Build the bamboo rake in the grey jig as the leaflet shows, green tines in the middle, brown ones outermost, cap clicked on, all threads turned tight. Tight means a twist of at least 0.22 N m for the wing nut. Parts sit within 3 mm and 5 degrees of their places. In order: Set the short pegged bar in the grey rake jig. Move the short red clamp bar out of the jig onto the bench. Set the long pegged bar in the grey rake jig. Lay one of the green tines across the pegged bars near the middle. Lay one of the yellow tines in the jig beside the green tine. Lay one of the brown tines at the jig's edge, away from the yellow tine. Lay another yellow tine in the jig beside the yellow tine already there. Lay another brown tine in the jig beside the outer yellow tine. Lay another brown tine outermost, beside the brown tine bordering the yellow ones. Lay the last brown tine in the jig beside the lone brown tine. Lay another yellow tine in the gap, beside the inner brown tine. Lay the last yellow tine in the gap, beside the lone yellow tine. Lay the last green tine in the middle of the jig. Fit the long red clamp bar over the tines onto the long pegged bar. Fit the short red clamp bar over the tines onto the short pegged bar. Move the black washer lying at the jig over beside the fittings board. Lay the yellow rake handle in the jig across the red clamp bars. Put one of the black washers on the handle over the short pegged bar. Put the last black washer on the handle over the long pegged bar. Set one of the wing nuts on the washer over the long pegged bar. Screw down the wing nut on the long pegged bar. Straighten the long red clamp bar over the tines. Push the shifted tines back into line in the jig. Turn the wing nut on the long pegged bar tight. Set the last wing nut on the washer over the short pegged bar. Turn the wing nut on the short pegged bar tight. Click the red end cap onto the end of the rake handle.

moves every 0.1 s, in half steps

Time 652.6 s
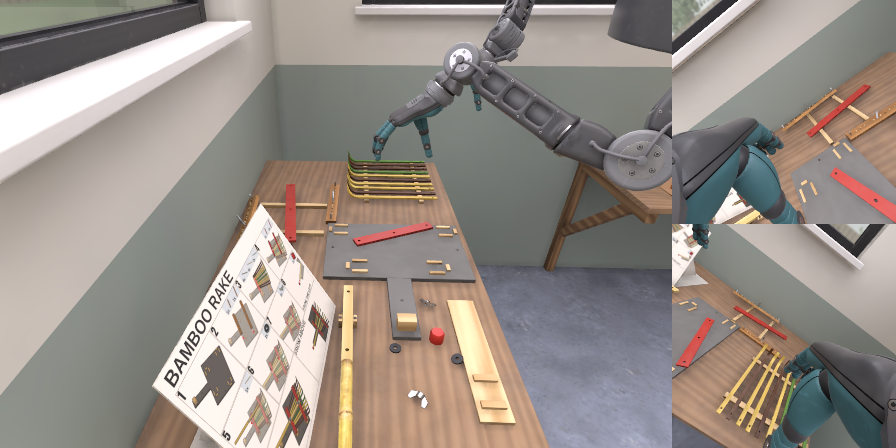C532 R594593561499600500400499504096t515488623i521606624m504606625r487607622e662494623 L538592470500600501600500496096t515512623i521394624m504394625r487393622e627573410

hold
R496496500 L500494500
R490488502 L500486500e489494490
R477472506 L500466500e473484477
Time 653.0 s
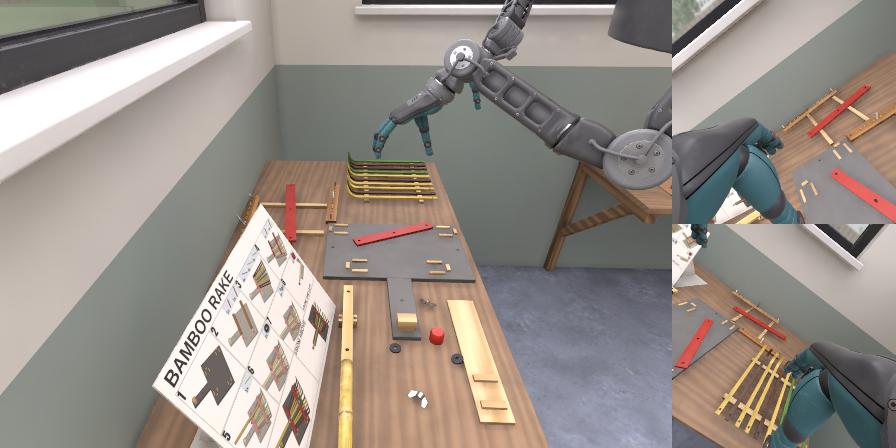C532 R593591561500600500400500504096t515488623i521606624m504606625r487607622e661493622 L538590470500600501600500496096t515512623i521394624m504394625r487393622e627572410

R463456510 L498448499e456472467
R451444513 L498434499e455468475
R444436514 L500432500e464474491
R444436514 L502444501
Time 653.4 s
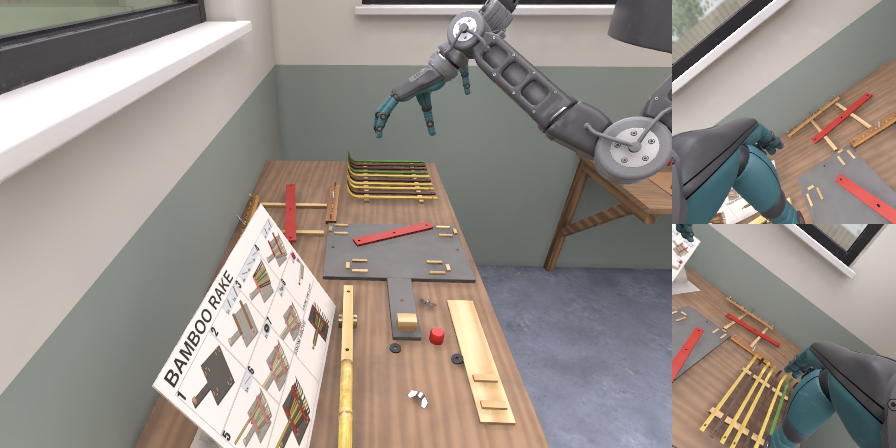C532 R582579564500600500400500504096t515488623i521606624m504606625r487607622e659484621 L538577470500600501600500496096t515512623i521394624m504394625r487393622e619567405

R448440514 L500462500
R459452510 L500480500
R471466508e490466488
R485482503e493478492
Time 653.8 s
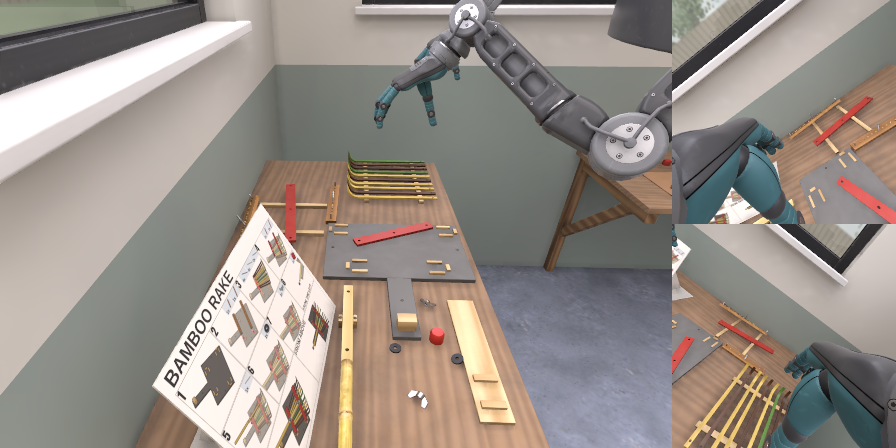C532 R575571566500600500400500504096t515488623i521606624m504606625r487607622e657475618 L538574470500600501600500496096t515512623i521394624m504394625r487393622e617565406

L500500500
hold
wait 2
B500500503
B500500512
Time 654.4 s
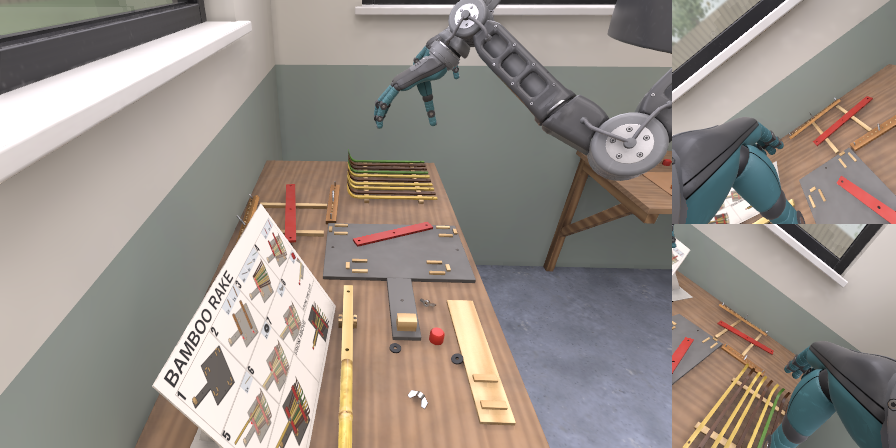C532 R574570566500600500400500504096t515488623i521606624m504606625r487607622e656474618 L538573470500600501600500496096t515512623i521394624m504394625r487393622e617565406

B500500525
B500500539
B500500550
B500500560
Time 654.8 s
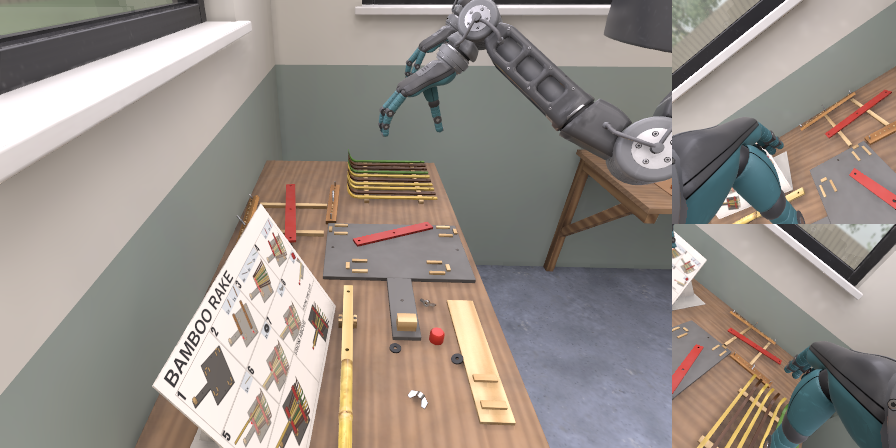C532 R566570555499600500400500494096t515488623i521606624m504606625r487607622e642474615 L539573456500600501600500506096t515512623i521394624m504394625r487393622e624565401

B500500568
B500500575
B500500579
B500500581
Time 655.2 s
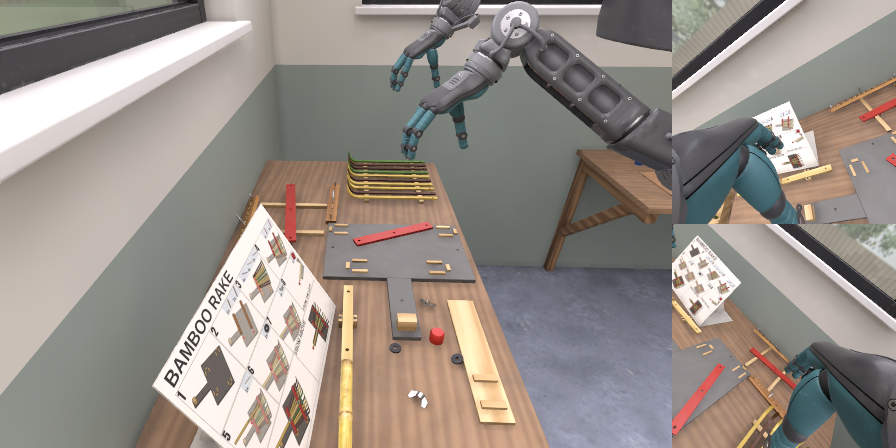C532 R553570531500600500404500473096t515488623i521606624m504606625r487607622e615474605 L547573428500600501596500527096t515512623i521394624m504394625r487393622e641565392

B500500581
B500500578
B500500574
B500500567
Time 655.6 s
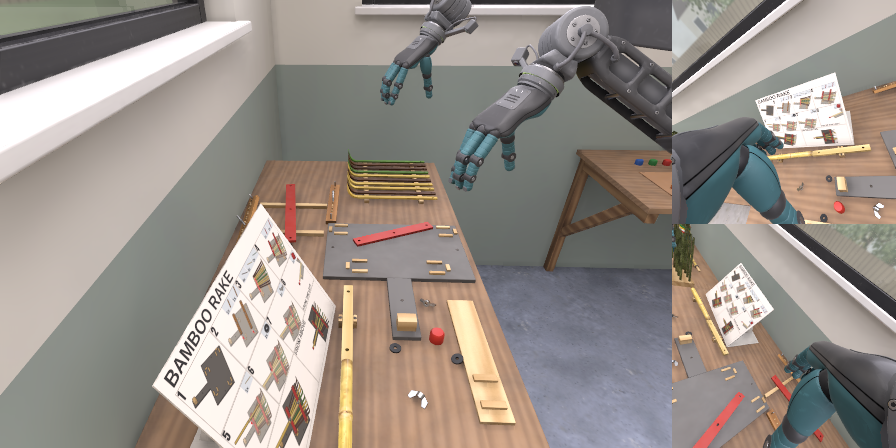C532 R544570502500600500412500452096t515488623i521606624m504606625r487607622e588474589 L562573401499600501588500547096t515512623i521394624m504394625r487393622e662565386

B500500559
B500500549
B500500538
B500500525
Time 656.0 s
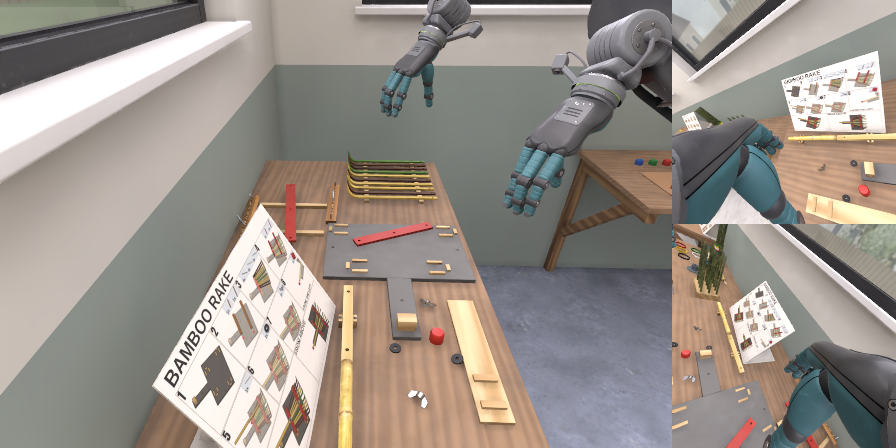C532 R543570483499600500420500440096t515488623i521606624m504606625r487607622e573474574 L574573385499600500580500560096t515512623i521394624m504394625r487393622e676565385

B500500512
B506495502
B516487499
B524479499
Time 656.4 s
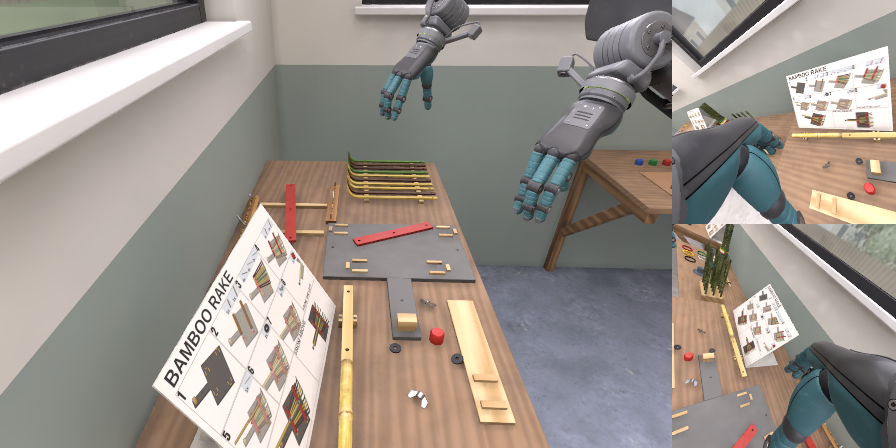C532 R540571480500600500421500438096t515488623i521606624m504606625r487607622e568474573 L574574383500600500579500562096t515512623i521394624m504394625r487393622e674566385

B525478500
B517485500
hold
hold
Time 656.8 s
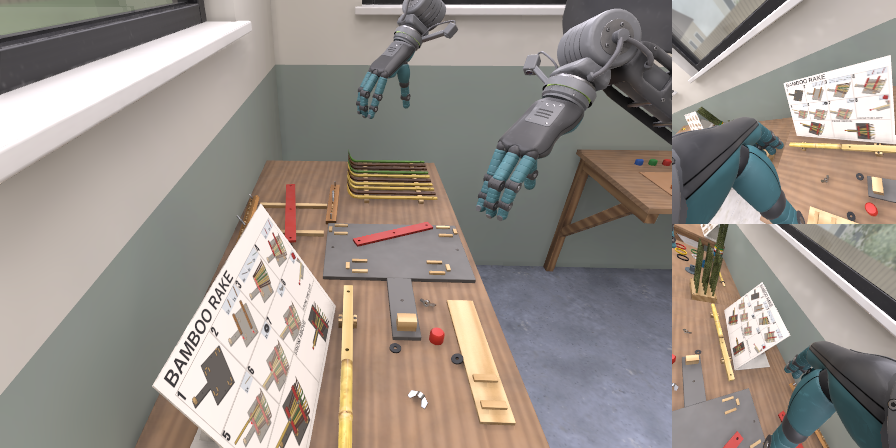C532 R529570481499600500421499438096t515488623i521606624m504606625r487607622e558474573 L563573384499600500579500562096t515512623i521394624m504394625r487393622e664565386

hold
hold
hold
hold
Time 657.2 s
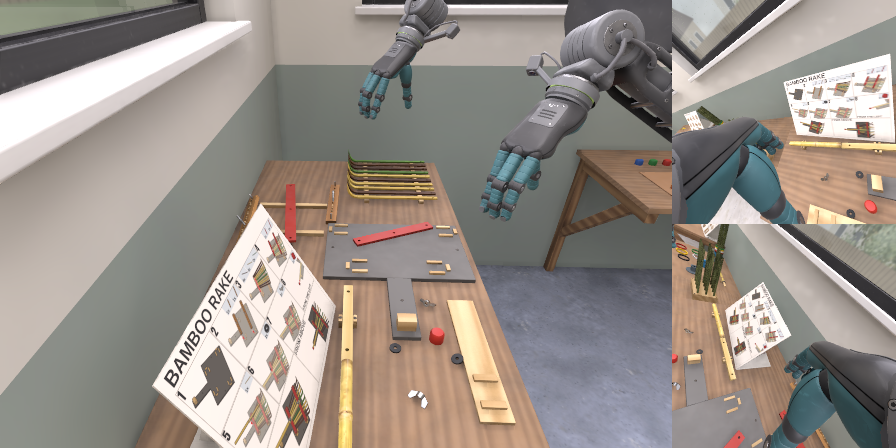C532 R530570481499600500421499438096t515488623i521606624m504606625r487607622e558474573 L564573384499600500579500562096t515512623i521394624m504394625r487393622e665565386

hold
Le503480468
Le507462438
Le508450428
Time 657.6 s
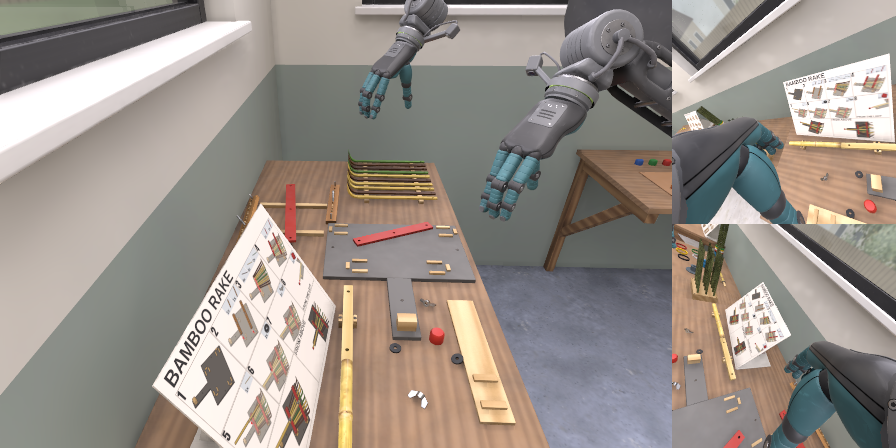C532 R530570481499600500421499438096t515488623i521606624m504606625r487607622e558474573 L564574384500600500579500562096t515512623i521394624m504394625r487393622e666562380

Le505446433
Le503442437
Le502440443
Le500450455
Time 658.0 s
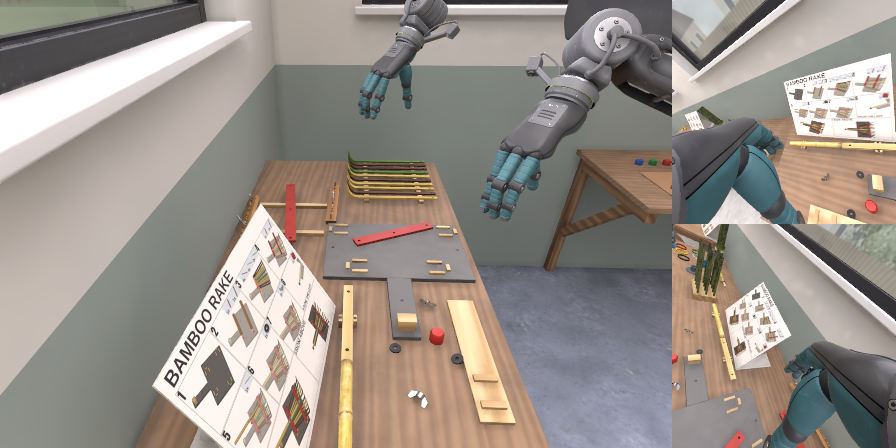C532 R530570481499600500421499438096t515488623i521606624m504606625r487607622e558474573 L564574384500600500579501562096t515512623i521394624m504394625r487393622e666550367

hold
hold
hold
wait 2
R500502500 L500502500
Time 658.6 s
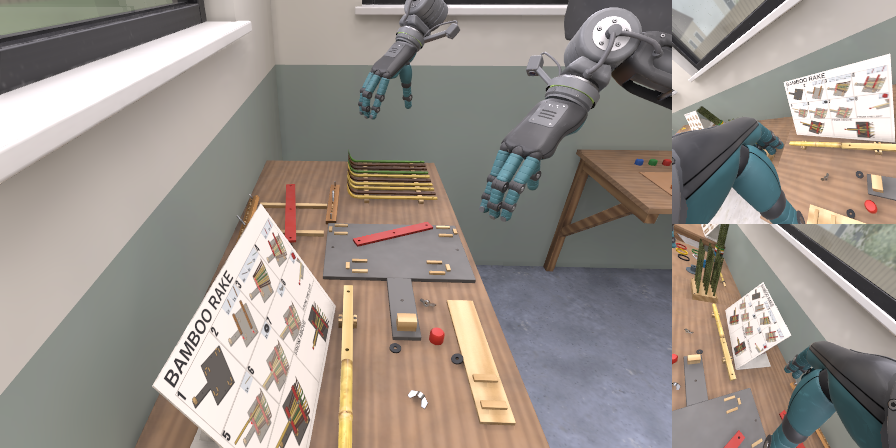C532 R530570481499600500421499438096t515488623i521606624m504606625r487607622e558474573 L564573384500600500579500562096t515512623i521394624m504394625r487393622e666547364

R500508500 L500508500
R500514500e500514500 L500516500e501512498
R500524500e501522498 L500524500e499522497
R502532501e503530499 L500530500e499532497
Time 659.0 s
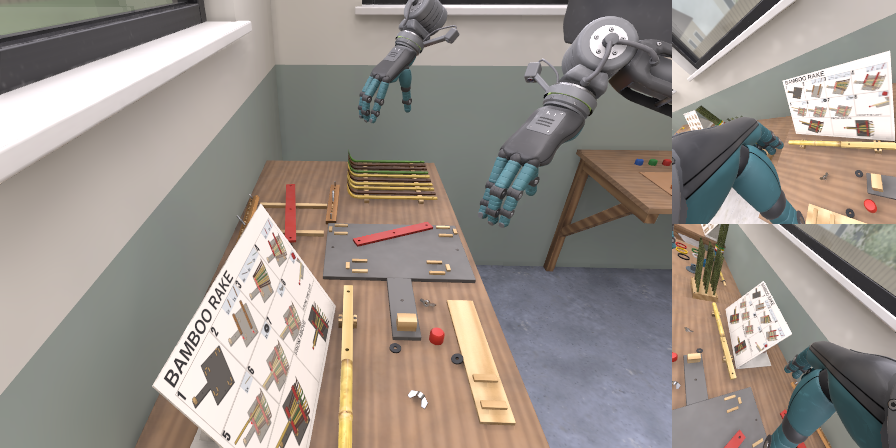C532 R530573481499600500421499438096t515488623i521606624m504606625r487607622e558477573 L564577384500600500579500562096t515512623i521394624m504394625r487393622e666550364

R500538500e500538500 L500536500e500538500
R500544500e499546502 L500544500e502544501
R500552500e497554501 L500552500e502546501
R500554500e497556501 L500554500e502548501
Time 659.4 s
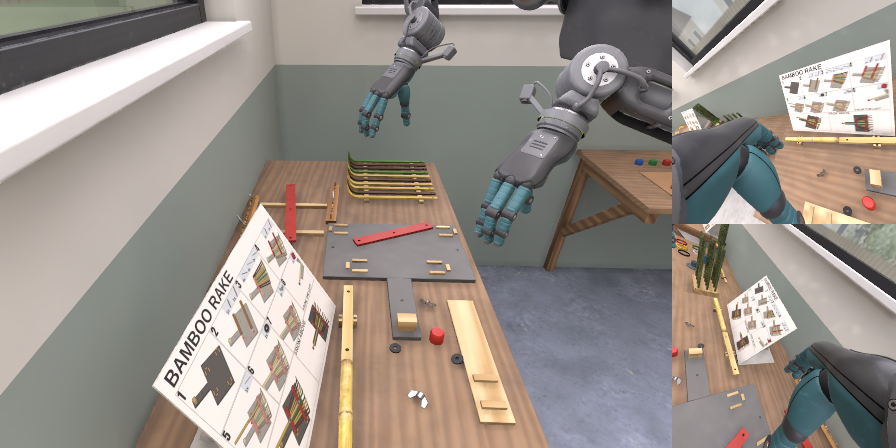C532 R530582481499600500421499438096t515488623i521606624m504606625r487607622e558486573 L564586384500600500579500562096t515512623i521394624m504394625r487393622e666558364

R500550500e497550501 L500550500e502548501
R500544500e500544500 L500544500e500544500
R500542500e500542500 L500542500e500542500
R500542500e500544500 L500544500e500542500
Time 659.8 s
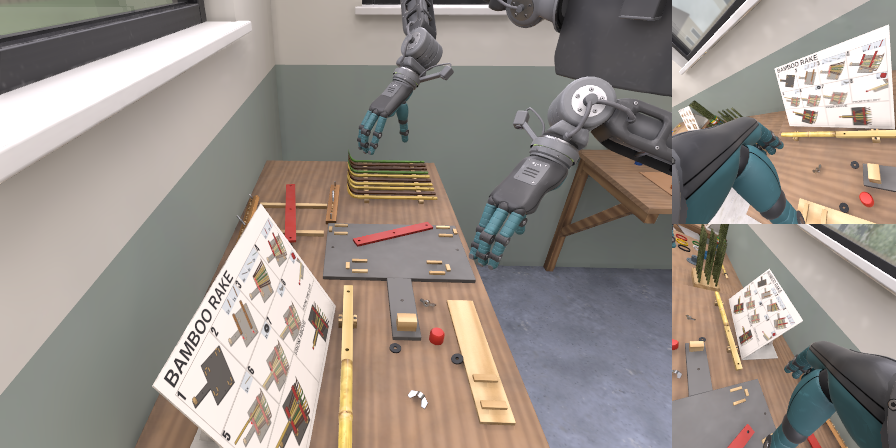C532 R530592481499600500421500438096t515488623i521606624m504606625r487607622e558496573 L564595384500600500579500562096t515512623i521394624m504394625r487393622e667567364

R500540500e500542500 L500540500e500542500
R500542500e500544500 L500542500e500542500
R500542500e500542500 L500540500e500542500
R500542500e500540500 L500542500e500542500
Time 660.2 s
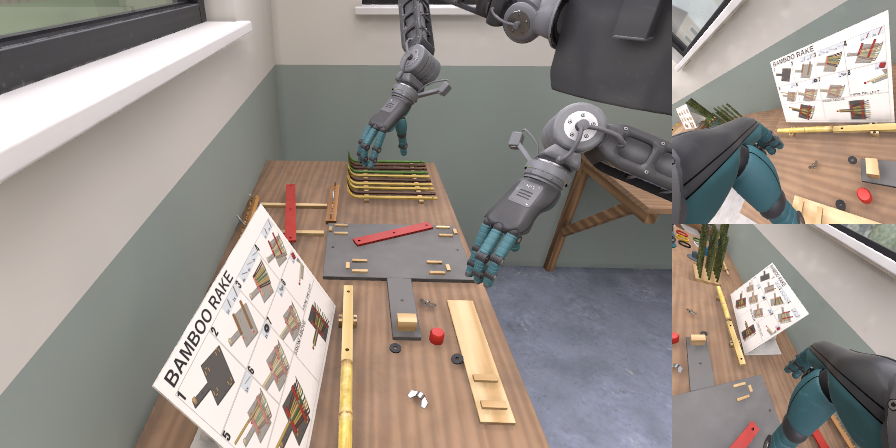C532 R530601481499600500421500438096t515488623i521606624m504606625r487607622e558505574 L564604384500600500579500562096t515512623i521394624m504394625r487393622e667576364

R500540500e501540498 L500540500e500542500
R500544500e500544500 L500544500e500544500
R500544500e500544500 L500544500e500544500
R500542500e500542500 L500542500e500542500
